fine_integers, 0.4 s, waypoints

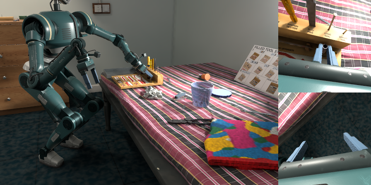R 454 -316 178, 34 0 -94, 22 -97 8, 110. L 553 304 65, 57 46 -68, 64 -77 2, 15. Base. Camera 1108 -1368 575, -34 88 -34, 93 36 0
45351,-31587,17816,30350,3538,5367,11000,55270,30365,6467,-24971,-9228,-11053,1451,0,0,0

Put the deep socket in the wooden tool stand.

45363,-31568,17808,30347,3540,5358,11000,55292,30841,6022,-24999,-9234,-10860,49,12,-15,2
